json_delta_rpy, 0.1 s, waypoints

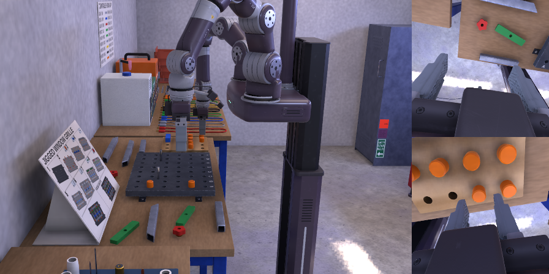R 230 -451 76, 0 0 -100, 0 -100 0, 40. L 322 432 301, 0 0 -100, 0 -100 0, 94. Base. Camera 310 1671 692, -4 -96 -29, -100 4 2

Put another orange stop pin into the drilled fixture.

{"right": {"position": {"x": 2.4, "y": 1.1, "z": -16.0}, "rotation": {"roll": 0.1, "pitch": 0.2, "yaw": 0.0}}, "left": {"position": {"x": 0.0, "y": 0.4, "z": -0.1}, "rotation": {"roll": 0.0, "pitch": -0.1, "yaw": 0.0}}, "base": {"forward": 0.1, "left": -0.3, "turn_left": 0.0}}
